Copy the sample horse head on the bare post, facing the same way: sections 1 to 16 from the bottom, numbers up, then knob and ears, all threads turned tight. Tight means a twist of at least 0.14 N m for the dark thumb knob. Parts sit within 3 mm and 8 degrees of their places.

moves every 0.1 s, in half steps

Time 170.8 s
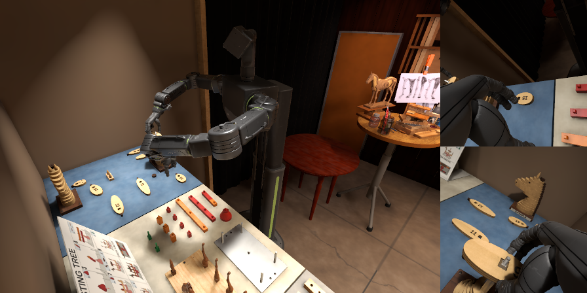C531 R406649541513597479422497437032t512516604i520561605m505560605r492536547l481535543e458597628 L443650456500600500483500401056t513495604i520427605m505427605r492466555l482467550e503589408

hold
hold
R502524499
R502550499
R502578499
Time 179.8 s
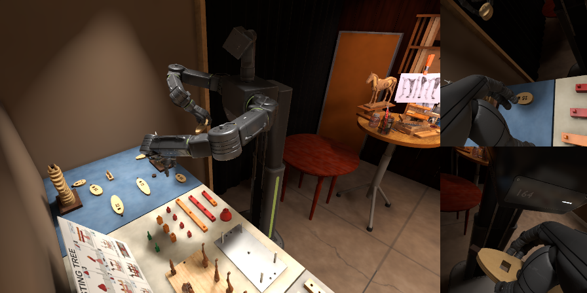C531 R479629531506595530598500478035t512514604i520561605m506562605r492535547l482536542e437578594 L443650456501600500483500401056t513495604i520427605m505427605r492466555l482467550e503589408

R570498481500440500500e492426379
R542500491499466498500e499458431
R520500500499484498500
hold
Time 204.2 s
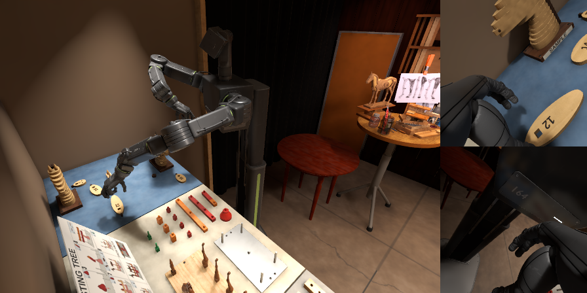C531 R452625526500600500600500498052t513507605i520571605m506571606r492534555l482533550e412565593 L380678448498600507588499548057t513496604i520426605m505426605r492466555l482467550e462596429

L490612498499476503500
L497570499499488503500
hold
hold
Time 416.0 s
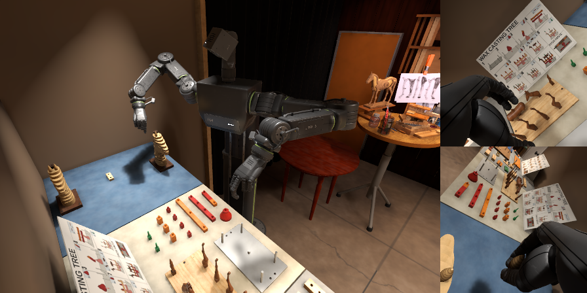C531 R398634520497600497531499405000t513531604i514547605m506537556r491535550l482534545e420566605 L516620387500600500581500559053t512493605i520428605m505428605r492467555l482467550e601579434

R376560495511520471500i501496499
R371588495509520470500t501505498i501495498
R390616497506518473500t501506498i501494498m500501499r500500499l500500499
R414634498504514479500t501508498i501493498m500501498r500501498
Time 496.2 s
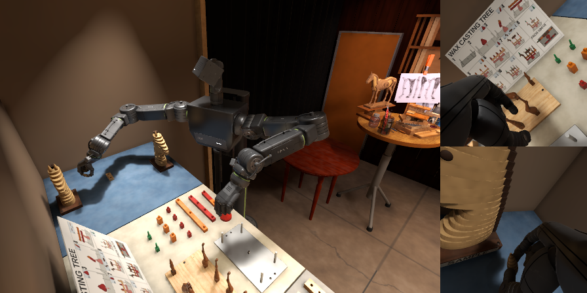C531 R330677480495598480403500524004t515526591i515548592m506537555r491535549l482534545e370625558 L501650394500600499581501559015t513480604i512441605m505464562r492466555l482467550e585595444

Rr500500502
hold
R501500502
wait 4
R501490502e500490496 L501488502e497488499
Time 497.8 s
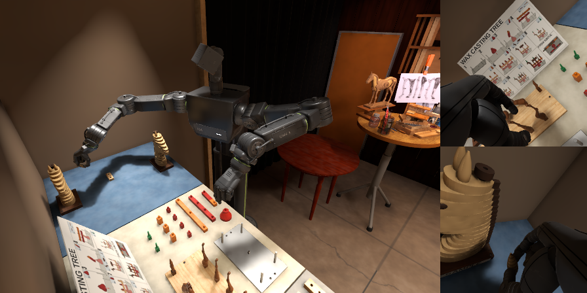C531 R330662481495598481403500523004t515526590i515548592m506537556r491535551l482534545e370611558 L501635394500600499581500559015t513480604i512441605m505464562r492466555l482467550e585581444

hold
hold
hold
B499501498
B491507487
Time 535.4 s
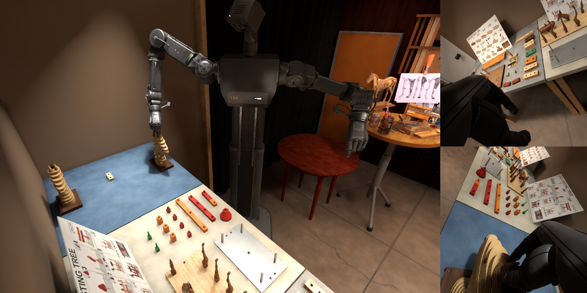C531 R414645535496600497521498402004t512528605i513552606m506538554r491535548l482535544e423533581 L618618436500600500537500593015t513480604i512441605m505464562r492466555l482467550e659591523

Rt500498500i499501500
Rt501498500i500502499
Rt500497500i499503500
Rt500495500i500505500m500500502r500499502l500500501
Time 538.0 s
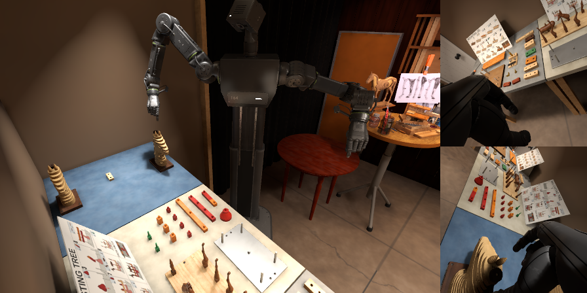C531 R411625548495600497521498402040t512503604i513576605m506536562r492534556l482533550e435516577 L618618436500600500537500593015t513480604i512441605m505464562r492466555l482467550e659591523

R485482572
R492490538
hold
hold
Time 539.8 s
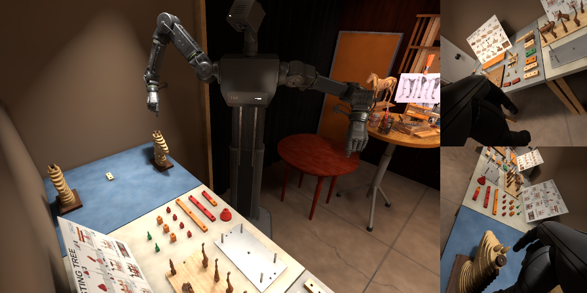C531 R409624554496600497521498402040t512503604i513576605m506536562r492534556l482533550e436515578 L618618436500600500537500593015t513480604i512441605m505464562r492466555l482467550e659591523

done
